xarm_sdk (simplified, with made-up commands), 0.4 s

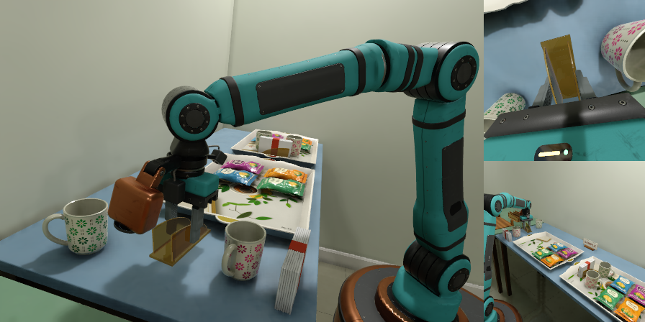R 703 442 61, 0 0 -100, -99 17 0, 42. Camera 506 887 366, 21 -93 -31, -96 -25 11
arm.set_servo_cartesian([702.8, 441.8, 61.1, -180.0, 0.2, -99.6])
arm.set_gripper_position(324)

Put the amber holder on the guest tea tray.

arm.set_servo_cartesian([699.8, 431.4, 82.6, -179.9, 0.3, -99.6])
arm.set_gripper_position(312)
